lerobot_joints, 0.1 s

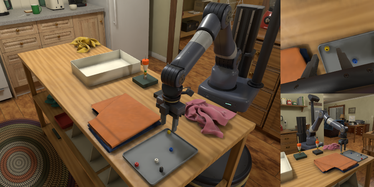R joints 2 50 62 0 68 9, 619 -17 50, -1 0 -100, 18 98 0, 48. Torso joints 439. Base. Camera 1227 318 621, -67 -53 -52, -62 78 0
{"j1.pos": 1.8, "j2.pos": 50.3, "j3.pos": 62.2, "j4.pos": 0.0, "j5.pos": 67.9, "j6.pos": 8.6, "grip.pos": 43, "t1.pos": 439.4, "forward.pos": 0.0, "left.pos": 0.0, "turn_left.pos": 0.0}

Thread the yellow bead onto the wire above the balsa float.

{"j1.pos": 1.8, "j2.pos": 50.3, "j3.pos": 62.1, "j4.pos": 0.0, "j5.pos": 68.0, "j6.pos": 8.6, "grip.pos": 18, "t1.pos": 439.4, "forward.pos": -0.2, "left.pos": 0.0, "turn_left.pos": 0.0}
